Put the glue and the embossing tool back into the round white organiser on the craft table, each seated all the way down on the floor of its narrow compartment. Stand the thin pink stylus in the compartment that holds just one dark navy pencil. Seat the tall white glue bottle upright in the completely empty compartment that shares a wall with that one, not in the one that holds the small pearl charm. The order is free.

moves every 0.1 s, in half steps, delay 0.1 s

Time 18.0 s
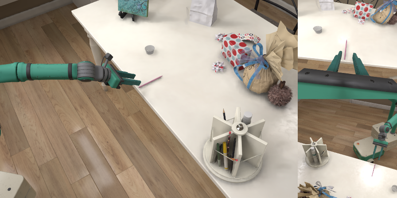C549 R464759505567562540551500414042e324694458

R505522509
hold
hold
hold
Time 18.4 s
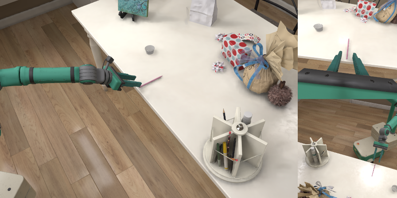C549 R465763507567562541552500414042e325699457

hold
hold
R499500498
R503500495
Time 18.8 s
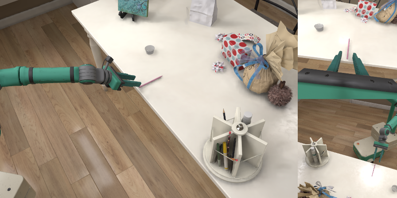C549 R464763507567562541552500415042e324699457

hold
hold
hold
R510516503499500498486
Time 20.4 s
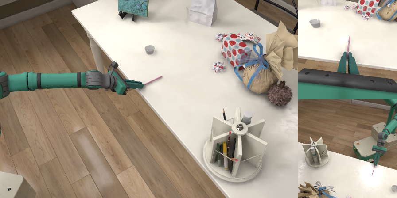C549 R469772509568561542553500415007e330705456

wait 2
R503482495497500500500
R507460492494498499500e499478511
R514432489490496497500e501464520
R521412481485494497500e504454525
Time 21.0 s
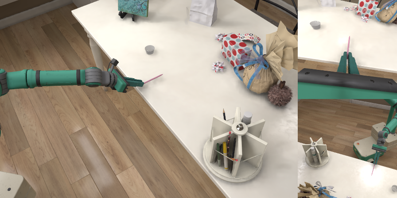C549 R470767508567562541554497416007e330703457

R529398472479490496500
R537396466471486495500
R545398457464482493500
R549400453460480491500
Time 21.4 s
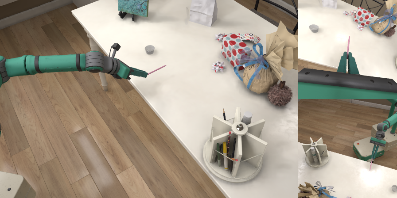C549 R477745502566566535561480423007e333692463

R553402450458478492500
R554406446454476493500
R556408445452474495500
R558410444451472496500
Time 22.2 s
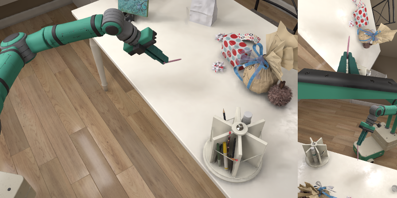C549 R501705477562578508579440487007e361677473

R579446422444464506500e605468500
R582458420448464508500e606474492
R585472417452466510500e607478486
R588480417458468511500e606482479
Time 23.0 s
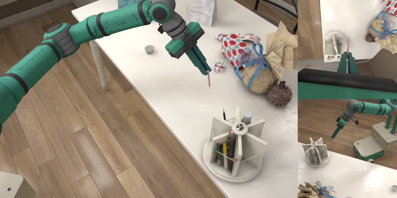C549 R538691442552583479572471563007e407666468

R581496425472478510500e586492457
R569496435478482507500e572494458
R551498452485488507500e553494468
R535500467491492505500
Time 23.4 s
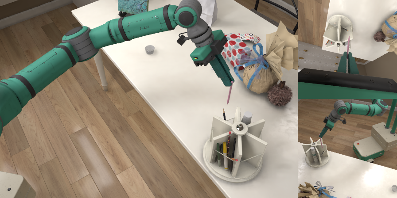C549 R554691426549582470563490577007e426664458

R518498483496496501500
hold
hold
hold
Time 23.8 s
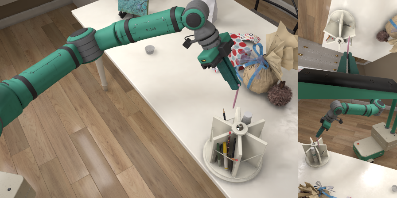C549 R557691423549582469561493579007e431663455

R500514500499494498500
R500528500498490497500
R500542497499490496500
R500550497499492496500
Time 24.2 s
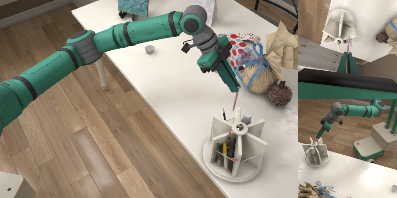C549 R557695423551581471557493582007e429666456

R500560497499496498500e487536503
R500568497e492534499
R501572494e492538496
R501572494e493540495
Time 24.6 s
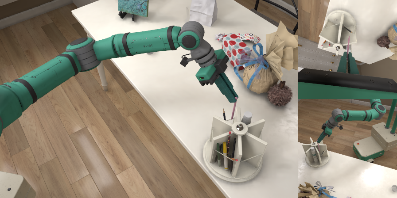C549 R557708422553580471555493583007e427674456

R500570497e492540493
R500568497e494538492
R500562497e495532494
R500550497
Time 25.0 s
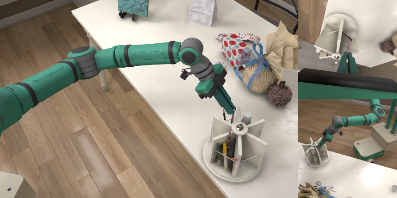C549 R557723422553580471555493583007e425682455

R500542497501500502500
R500538497
R500532497501500502500
R499526498
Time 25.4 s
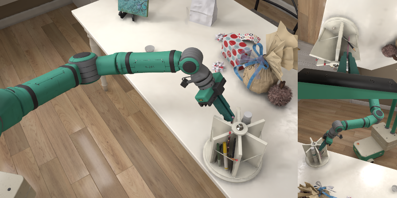C549 R557733421552580472555493583007e425687454

R500522497500500503500
R499516498
R500508500
hold
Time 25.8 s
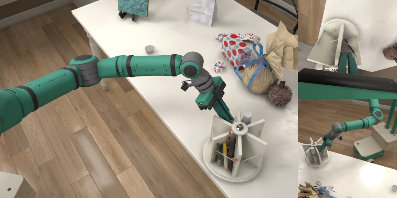C549 R557737421551581472555494583007e425690452

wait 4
R500502500
hold
hold
R502502499500500500510
R502502499500500500506
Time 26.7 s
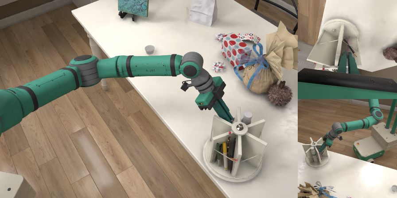C549 R557737421552581472555494583007e425690452

hold
R500500500
hold
hold
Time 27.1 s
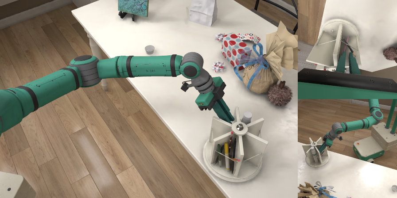C549 R557737421552581472555494583013e425690452

R500486500
R500470503
R500460503e503472508
R500454503
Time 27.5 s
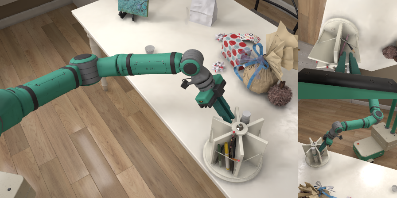C549 R557733421552581472555494583013e425689453

R500440503
R500430503
R500438503
R500456503
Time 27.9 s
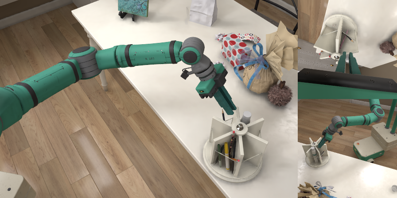C549 R557720422552581472555494583013e426682455

R501478502e502480503
hold
R500500500
hold
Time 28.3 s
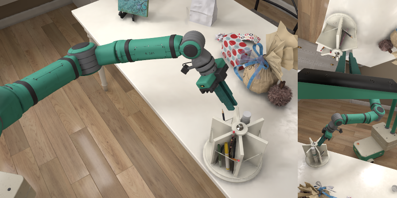C549 R557716422551581472555494583013e427678455

R499496498500500500540
R499482498500500500540
R494466499500500500540
R476456496500500500525
R455452492
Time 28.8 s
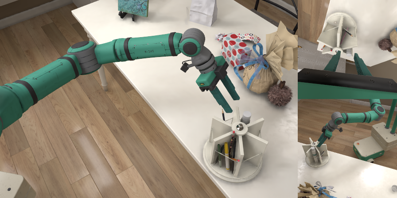C549 R557712422552581472555494583054e427676456

R440462486
R437478481e454496526
R449488484
R464494487
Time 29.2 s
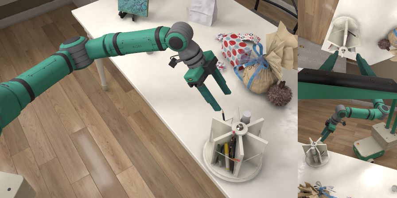C549 R545704419552581472555493583070e418675461

R482498494
hold
R500500500
hold
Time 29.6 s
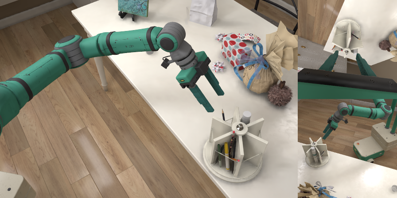C549 R540703418552581472555494583070e415675463

hold
hold
hold
hold
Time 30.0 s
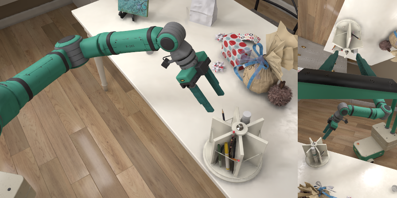C549 R540703418552581472555494583070e415675463

hold
hold
hold
hold
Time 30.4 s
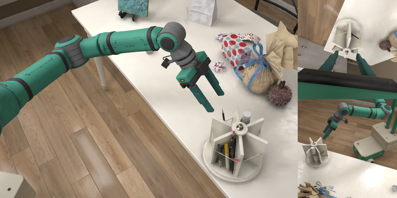C549 R540703418552581472555494583070e415675463

done
